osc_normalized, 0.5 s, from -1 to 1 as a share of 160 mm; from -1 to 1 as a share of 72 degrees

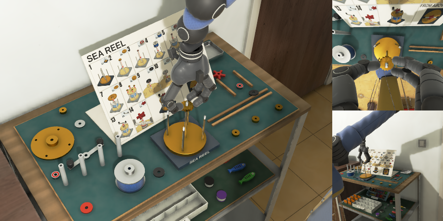R 620 -50 177, 0 0 -100, -16 -99 0, 26, tips 0 -29 159, 15 20 160, -15 19 160. Base. Camera 54 594 1039, 49 -49 -72, -70 -72 1

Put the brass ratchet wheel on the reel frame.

[0.000, -0.002, -0.055, 0.000, 0.000, 0.000, 0.85, 0.000, 0.000, 0.000, 0.000, 0.000, 0.000, 0.000, 0.000, 0.000, 0.000, 0.000, 0.000]
